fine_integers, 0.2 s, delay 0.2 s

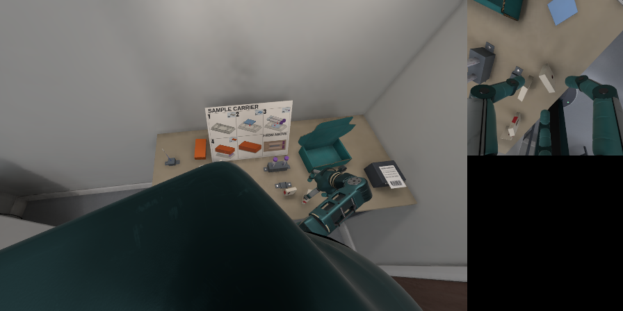R 497 157 903, -9 9 -99, -31 -95 -5, 77, tips 0 -47 152, 40 23 152, -41 24 153. Base. Head 64 60. Camera 59 60 1690, 22 45 -87, 90 -44 0
49708,15672,90271,-30292,4750,1567,7738,0,-4699,15240,4040,2332,15221,-4099,2366,15265,0,0,0,11179,10473

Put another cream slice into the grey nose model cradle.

50274,14227,89476,-30235,4972,1417,7796,0,-4723,15243,4089,2314,15224,-4125,2393,15269,6,0,1,11172,10474
